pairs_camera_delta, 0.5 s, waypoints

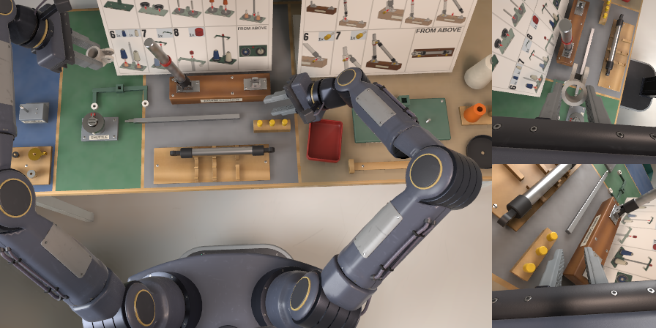R 67 -145 1140, -75 8 66, -51 -71 -48, 28. L -308 -219 938, 50 13 86, 22 94 -27, 31. Base. Camera 1989, -1 -24 -97

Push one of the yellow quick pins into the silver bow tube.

R: position x=+57 y=+23 z=+2 rotation rx=-28.7 ry=-2.1 rz=+26.4 | L: position x=+0 y=+0 z=+0 grip=-31 | base forward=+0 left=+0 turn_left=+0.0
